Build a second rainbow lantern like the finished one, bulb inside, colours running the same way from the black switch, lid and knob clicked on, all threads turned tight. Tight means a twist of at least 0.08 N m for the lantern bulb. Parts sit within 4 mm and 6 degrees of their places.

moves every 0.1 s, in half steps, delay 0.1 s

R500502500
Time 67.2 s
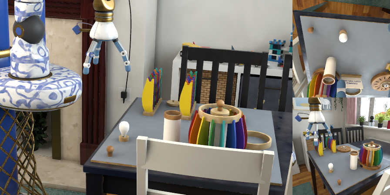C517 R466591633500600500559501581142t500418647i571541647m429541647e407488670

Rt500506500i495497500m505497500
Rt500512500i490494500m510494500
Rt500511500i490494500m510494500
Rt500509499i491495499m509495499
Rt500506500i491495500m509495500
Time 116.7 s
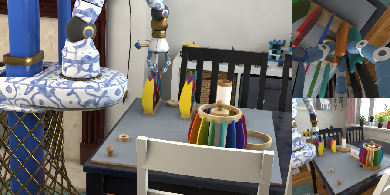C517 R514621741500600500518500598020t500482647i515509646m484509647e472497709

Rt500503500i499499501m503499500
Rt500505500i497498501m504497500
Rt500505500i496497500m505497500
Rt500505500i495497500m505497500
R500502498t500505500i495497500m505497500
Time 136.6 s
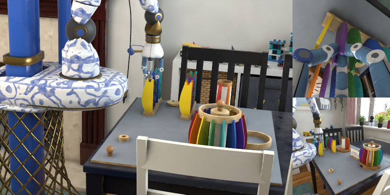C517 R508620710500600500518500598001t500489646i506505645m495505646e467491690

R500406500i468480467m532480466
R500388500t500529479i468480468m532480467
R500380500
R504380499500496502500
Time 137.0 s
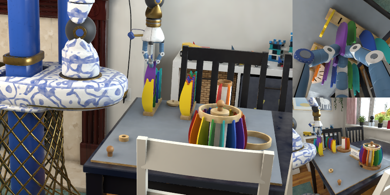C517 R508602710500600500518500598000t500490646i505505644m495505645e450487688

R527402489500486502500
R556432476500476502500
R586464464500464502500
R607484454500456500500
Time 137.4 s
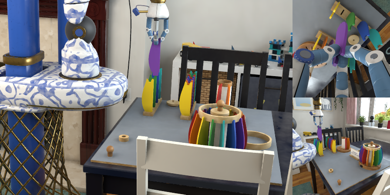C517 R513581708500600500509500600000t500490646i505505644m495505645e441487687

R616494449500452498500
R619494446498450498500
R618494448498448498500
R618496448498450498500
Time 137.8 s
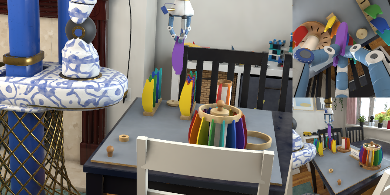C517 R536577698499600500476499597000t500490645i505505644m495505645e461489686

R614498449500452498500
R603502453500456498500
R574516465500468498500
R545536480499480496500
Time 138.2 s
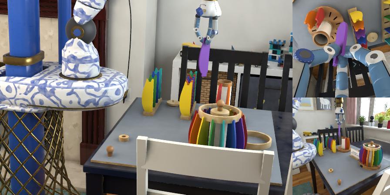C517 R559576688499600500444499583000t500490645i505505644m495505645e481497682

R520570492499490496500e526516503
R507600497
R502612498
R500604498
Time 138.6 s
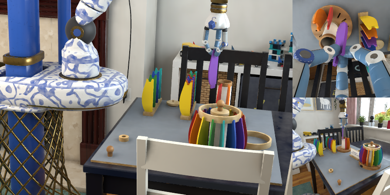C517 R565592685499600500436500577000t500490645i505505644m495505645e490503681

R500588500
R500568500
R498538500
R498514500
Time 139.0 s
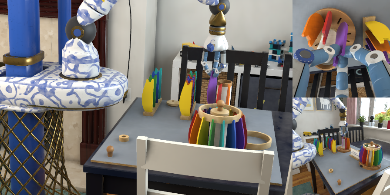C517 R565608685500600500436500577000t500490645i505505644m496505645e495506680

hold
R500502500
R500504500
R501516496500502500500
R502528492
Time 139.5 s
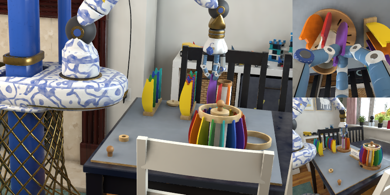C517 R565609685500600500436500577000t500490645i505505644m496505645e495506680

R502530492
R501522496
R500518500
R500518500
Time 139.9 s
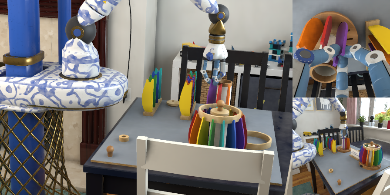C517 R566614684500600500437500578000t500490645i505505644m496505645e497508680

R500522500
R498524500
R500518500
hold
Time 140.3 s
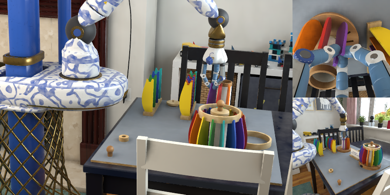C517 R566618684500600500437500578000t500490645i505505644m496505645e499510680

hold
hold
R498506500t500516491i482488486m518488486
R498506502t500500499i499500500m501500500
Rt500499500i501500500m499500500
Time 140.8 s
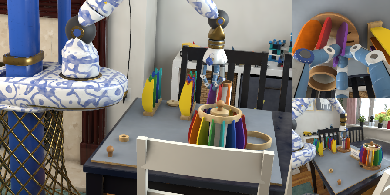C517 R566618684500600500437500578000t500490645i505505645m495505645e499510680

R498506502t500499500i501501500m499501500
R498502502t500499499i501500499m499500499
R497498504t500498499i501501499m499501499
R499492504t500494500i506502500m493503500
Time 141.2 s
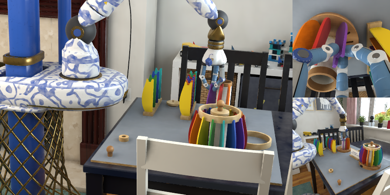C517 R565619684500600500437500578005t500487646i507507645m493507646e499510680

R500482502t500493501i507502501m493503501
R498458500t500496501m493502501
R493434505500504500500i504501502
R473432523500514500500t500501500i502501501
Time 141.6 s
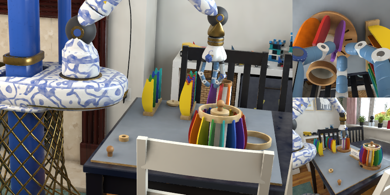C517 R565614684500600500437500578018t500481646i514509646m486509646e497508680

R450444547500524502500
R425466569500534502500i501500500
R411484582500540502500
R403498589502544502500
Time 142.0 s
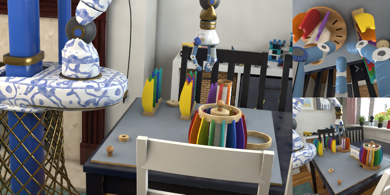C517 R553601695501600500454501589020t500482646i516509647m485509646e481497686

R401504591502546502500
R401512589502546502500
R403518589500546502500
R403526589499546504500
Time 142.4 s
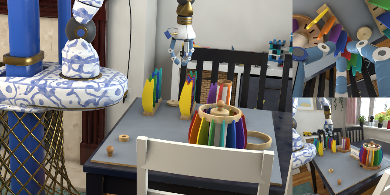C517 R535602712501600500481500598020t500482646i516509647m485509646e472493691

R408530584502542502500
R421528570502536502500
R441520554502528502500
R468512530502516502500
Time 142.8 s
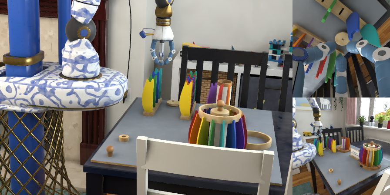C517 R516607729501600500512500599020t500482646i516509647m485509646e465491696

R488506512
hold
hold
R500520500
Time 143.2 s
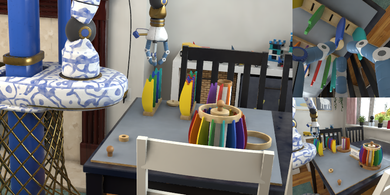C517 R512608733500600500519500598020t500482646i516509647m485509646e464491697

R502536498
R502544498
R502542498500498500500
R500542498
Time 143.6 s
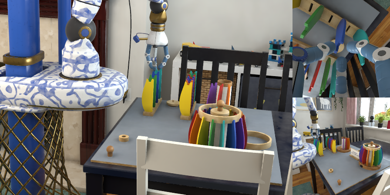C517 R512614733500600500519500598020t500482646i516509647m485509646e468493699

R500538500
R500524500
hold
hold
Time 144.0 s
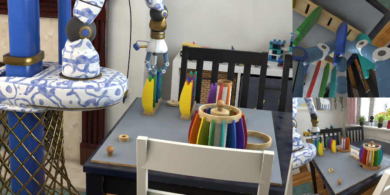C517 R512621733499600500518500598020t500482646i516509647m485509646e473495702

hold
Rt500502500i498499500m501499500
Rt500504500i496498500m503498500
Rt500504500i496498500
Rt500504500i495498500m504498500
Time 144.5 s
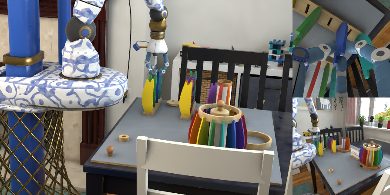C517 R512621733500600500518500598016t500484646i514508647m486508646e473495701

Rt500504500i495497500m504498500
Rt500504500i495497500m504498500
Rt500499500i495497500m504497500
Rt500499500i500499499m504497500
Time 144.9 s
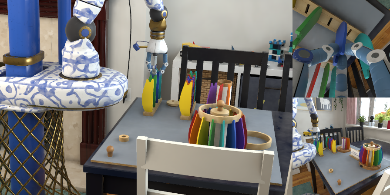C517 R512621733500600500518500598007t500487647i509506648m490506647e473495701

Ri501500499m504497500
R500498500m505497500
R505472497t500507497i492495496m507495495
R510440492500498500500t500519489i477486484m521487483
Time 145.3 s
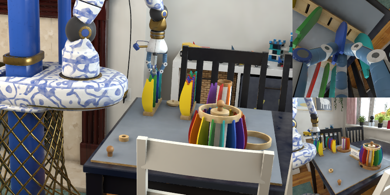C517 R513620733500600500518500598005t500486647i509506647m494504647e473495701

R525414478500494498500t500529481i466480470m530481469
R541404465500490500500t500530479i466480466m533480465
R553400459500486500500
R558402454500486500500
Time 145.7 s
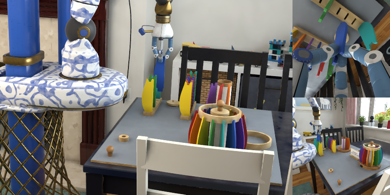C517 R520598727500600501511499599000t500489646i505504645m495503645e462490693

R563410447498484500500
R573420441498482502500
R582438434498482502500
R587454427500480500500
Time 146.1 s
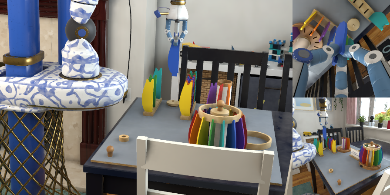C517 R533582717500600500501500600000t500489645i505504645m495503645e461490691

R593472422500478498500e552516496
R595486421498478498500
R592494424498478500500
R585500431500480500500
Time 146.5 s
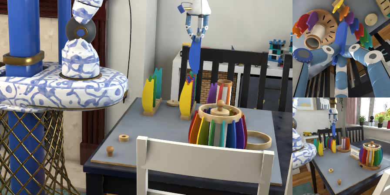C517 R552576701500600500485500599000t500489645i505504645m495503645e472493689

R559518450500486498500
R534538472498492498500
R514572489
R505600497
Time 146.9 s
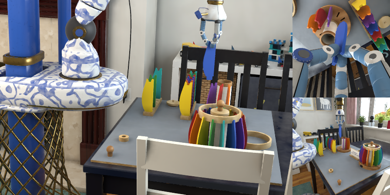C517 R563581692499600500476500597000t500489645i505504645m495503645e484499687

R500610500
R500602500
R500586500
R498566500
